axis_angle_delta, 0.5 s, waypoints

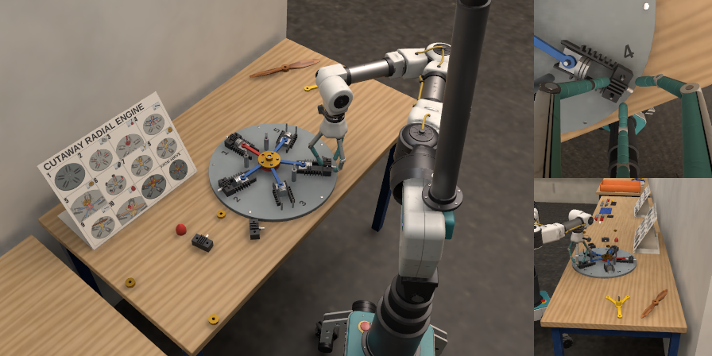R 278 -385 48, -3 0 -100, -100 -9 3, 46, tips 0 -30 199, 25 14 199, -25 15 199. Base. Camera 273 819 1346, 12 -64 -76, -99 -17 -1

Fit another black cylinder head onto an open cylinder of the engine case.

position: 3.6 5.0 3.9; rotation: 0.09 -0.18 0.98 1.5; gripper: 4.2; thumb: 0.0 0.1 0.1; index: 0.0 0.0 0.1; middle: 0.0 0.0 0.1
